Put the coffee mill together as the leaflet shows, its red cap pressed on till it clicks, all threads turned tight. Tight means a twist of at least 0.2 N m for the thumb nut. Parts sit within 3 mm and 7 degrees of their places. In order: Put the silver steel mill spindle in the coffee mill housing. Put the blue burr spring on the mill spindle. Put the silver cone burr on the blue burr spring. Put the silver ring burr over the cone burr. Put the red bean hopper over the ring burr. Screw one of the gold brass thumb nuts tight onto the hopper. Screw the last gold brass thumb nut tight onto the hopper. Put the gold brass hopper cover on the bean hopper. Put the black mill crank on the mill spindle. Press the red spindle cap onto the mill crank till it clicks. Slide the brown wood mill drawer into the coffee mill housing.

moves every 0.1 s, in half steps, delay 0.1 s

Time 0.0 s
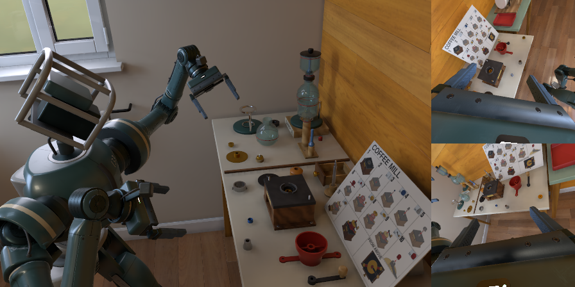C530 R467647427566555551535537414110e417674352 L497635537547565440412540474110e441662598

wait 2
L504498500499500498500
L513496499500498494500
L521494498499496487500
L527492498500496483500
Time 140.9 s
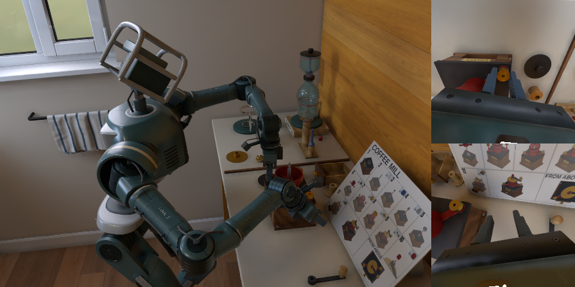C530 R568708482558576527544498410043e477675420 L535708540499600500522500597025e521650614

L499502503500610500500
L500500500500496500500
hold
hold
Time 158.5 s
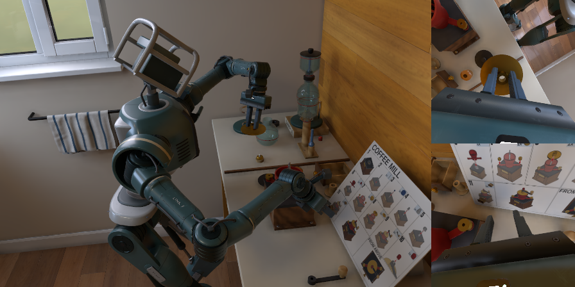C530 R576708491558577527544498410043e486674430 L525677580483597481421499561025e504643660

L545488402499436498500e552464436
L545496402500436500500e548464431
L546500400500436500500e546466426
L548500401499436498500e543468418
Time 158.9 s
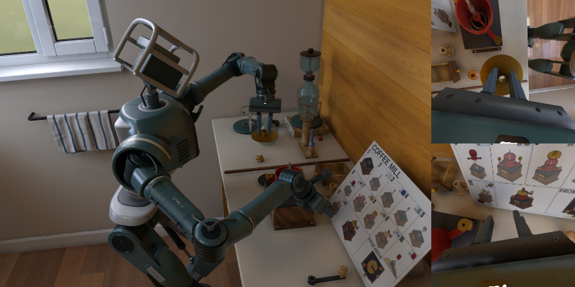C530 R576708491558577527544498410043e486674430 L535675556495597475401498513025e518634642

L548502401499436498500e537468416
L547502403499440498500
L545506409499452498500
L539512415499466498500
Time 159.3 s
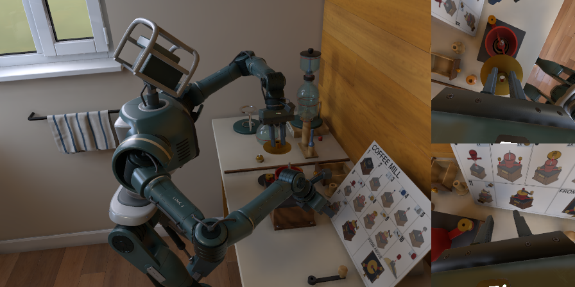C530 R576708491558577527544498410043e486674430 L544675538505597476403499475025e524629627

L533514426500482500500
L528514441
L517510467
L508506488
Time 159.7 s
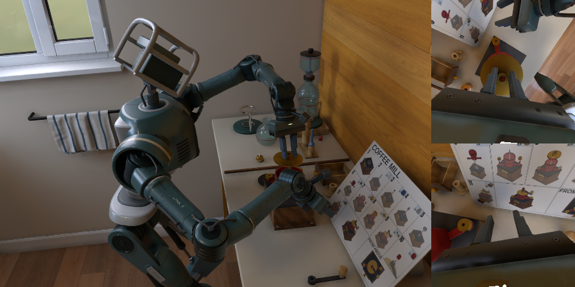C530 R576708491558577527544498410043e486674430 L551678523508597477407499464025e529628609

hold
hold
L500500500
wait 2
L500514500
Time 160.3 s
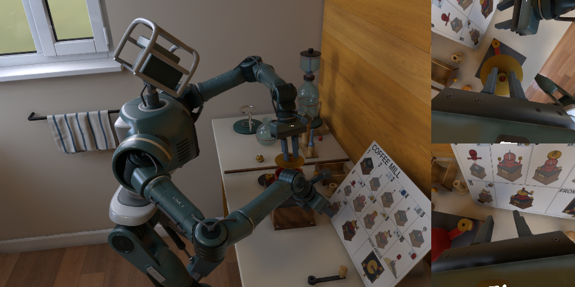C530 R576708491558577527544498410043e486674430 L551678523508597477407499464025e529629609

L500530500
L500544500
L500548500
L500544500
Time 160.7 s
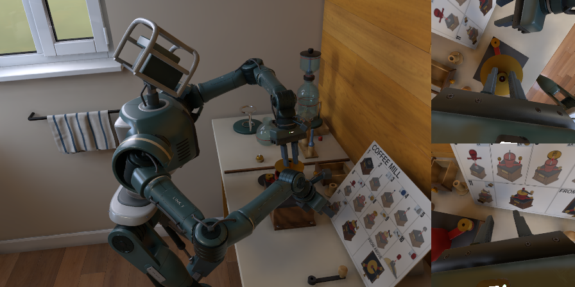C530 R576708491558577527544498410043e486674430 L551687523508597477407499464025e530632609

L500536500
L500520500
hold
hold
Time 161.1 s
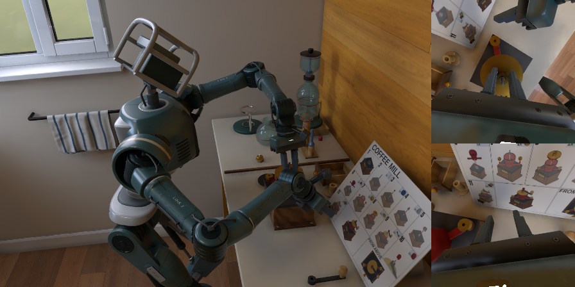C530 R576708491558576527544498410043e486674430 L551691523508597476407499464025e531634609

L500502500500500500517
hold
hold
hold
L500500500
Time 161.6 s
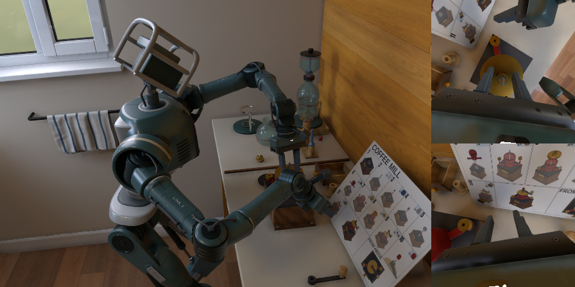C530 R576708491558577527544498410043e486674430 L551692523508597476407499464042e531635609

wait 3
R492498480497484503500 L497480510
R480498456493466509500 L493458520500498500500e489474520
R471500432490450513500 L492444529497488497500e484466535
R463504418487438516500 L492442538494478496500e478466548
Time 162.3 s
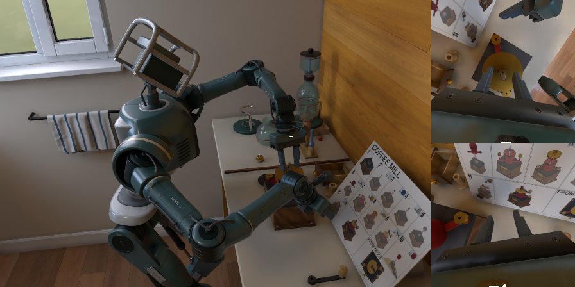C530 R574708485550580533558498419043e482672426 L550686525509597476407499463042e529630613

R460508411484432515500 L496440553488460492500
R459512409484430513500 L498442565483444490500
R458512407480430510500 L500446569481436486500
R459516404480430508500 L500454571484436483500
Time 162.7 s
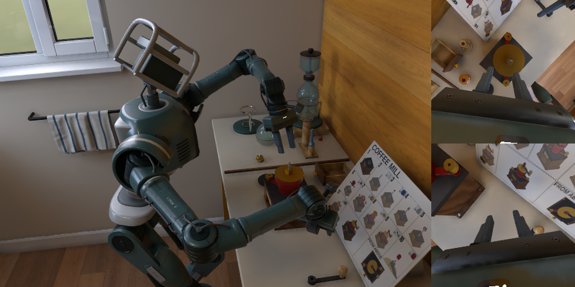C530 R565710466522588541590498456043e481669424 L549673537524593472424500434042e521623628

R461526404479430506500 L499456574486434482500
R464532411480434504500 L500458575488434481500
R472544440483450500500 L500462575492436480500
R482550473489470500500 L499468574494438479500e464470523
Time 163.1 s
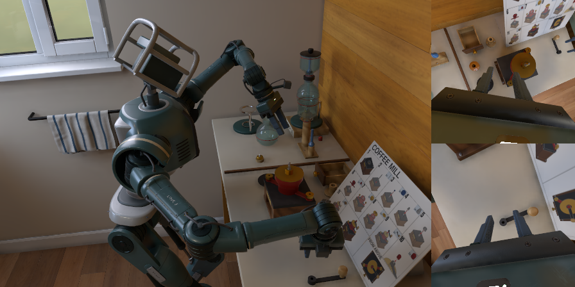C530 R558715448502594535600499498043e482668425 L549665551546586479458501409042e514619637

R491538493494486500500 L498478564497448482500
R498518501 L498484548498460486500
L500492528500478494500
L501498508499492498500
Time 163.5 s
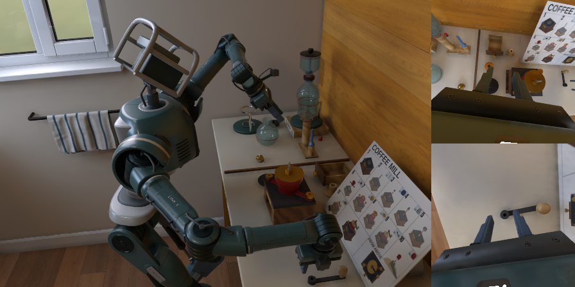C530 R555722445497595530599499513043e482669425 L549660565563577499497501400042e508614641

L500500500
hold
hold
hold
R501520502
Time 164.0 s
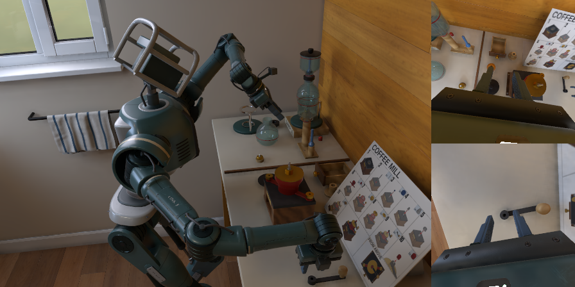C530 R555722445497595530599499512043e482669425 L549659566563577500499500400042e508614641

R499538503
R499546503501502502500
R501540502
R501526502500500500500
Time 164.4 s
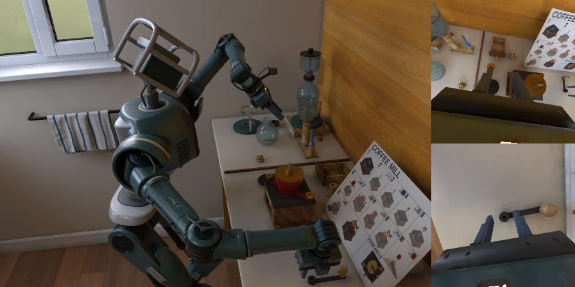C530 R555728445497595530599500512043e482672426 L549659566563577500499500400042e508614641

R500512500
hold
hold
R500500500
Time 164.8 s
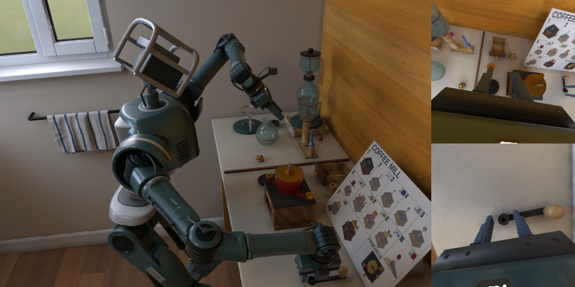C530 R555732445497595530599500512043e482673427 L549659566563577500499501400042e508614641

hold
hold
R500500500500500500469
hold
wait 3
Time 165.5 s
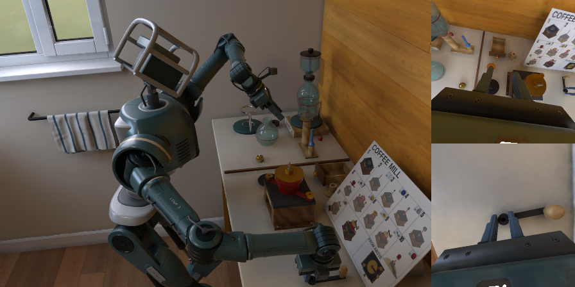C530 R555732445497595530599500512021e482673427 L549659566563577500499500400042e508614641

hold
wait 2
R500488500
R500476500
R500476500
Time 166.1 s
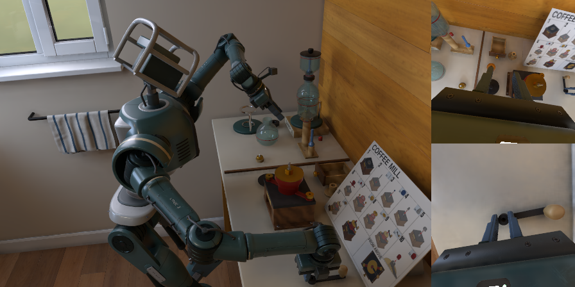C530 R555730445497595530599500512021e482673426 L549659566563577500499501400042e508614641

R500486500
hold
hold
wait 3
R501476502
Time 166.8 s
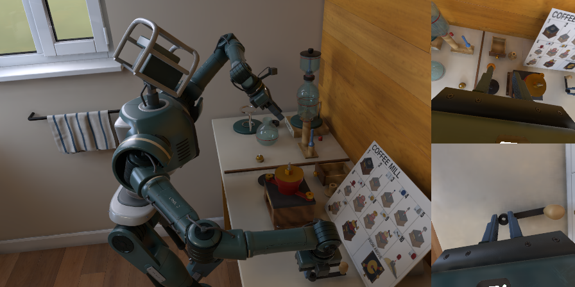C530 R555728445497595530599500512021e482672426 L549659566563577500499500400042e508614641

R500452506500504500500
R500438522499516498500
R499436541502528499500
R501434562502540499500
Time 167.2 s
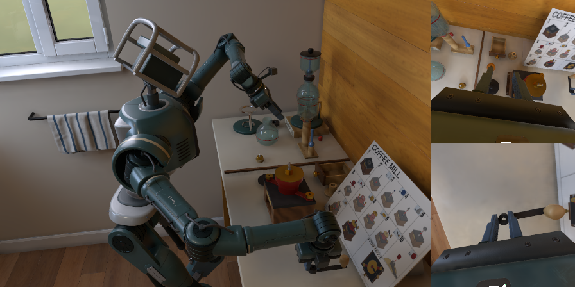C530 R555720447499596530600499507021e481669425 L549659566563577500499500400042e508614641

R501432577500550500500
R499434584500558500500
R500436586502560499500
R498440587502560499500
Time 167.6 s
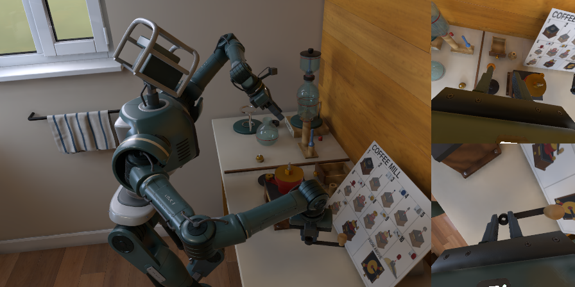C530 R555706463510595528596499472021e480665423 L549659566563577500499501400042e508614641

R499442589502560499500
R499442589503562501500
R498442587501562502500
R498442587500562500500
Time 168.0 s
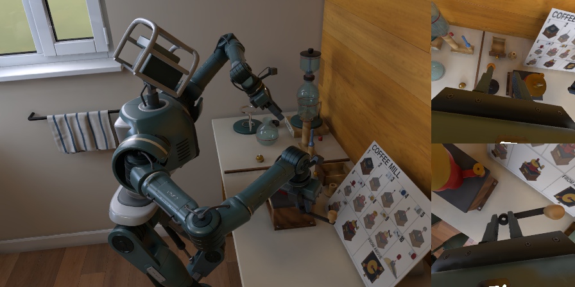C530 R555693482522595523574499433021e485661426 L549659566563577500499501400042e508614641

R497444590500562500500
R497448590502564499500
R497454590502562499500
R495466590500550500500
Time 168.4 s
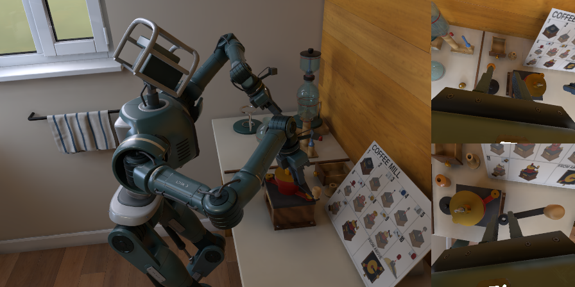C530 R555681501529595511537499407021e496653437 L549659566563577500499501400042e508614641

R495482588500536500500
R495498579500520500500
R496508564502508499500
R498508538
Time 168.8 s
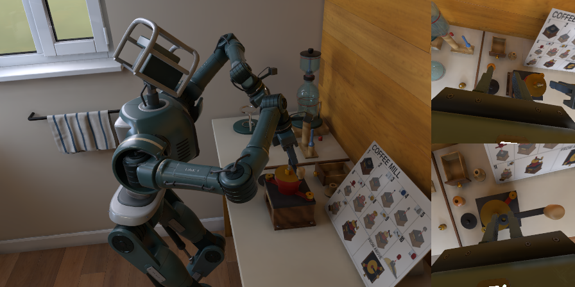C530 R554676520531595503510500400021e506647453 L549659566563577500499501400042e508614641

R500504515
hold
hold
R500500500
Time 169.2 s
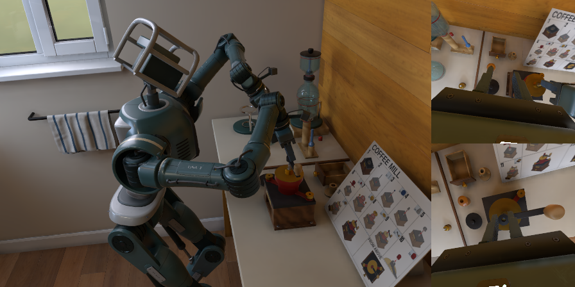C530 R553678525532595503509500400021e508648457 L549659566563577500499501400042e508614641

R500500500498500501500
hold
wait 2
R499502498
R499508498
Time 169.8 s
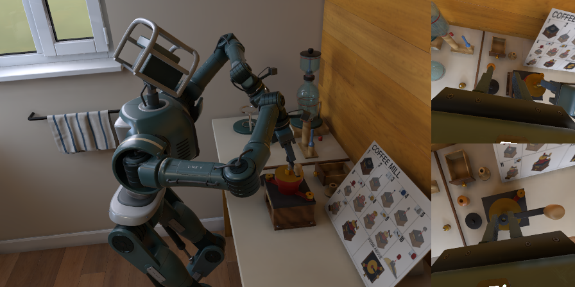C530 R553678525531595503509500400021e508647457 L549659566563577500499500400042e508614641

R500512500500502500500
R500512500
R498510501
R498510501
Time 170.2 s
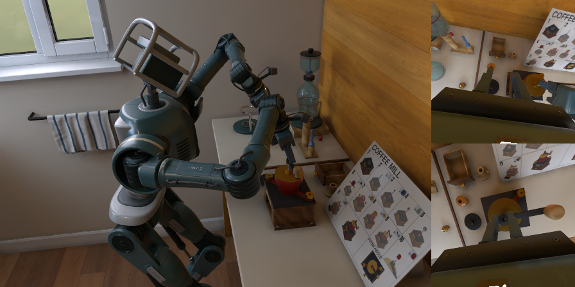C530 R553680525531595502508500400021e508649457 L549659566563577500499500400042e508614641

R500510500
R500512500
R500512500
R500512500
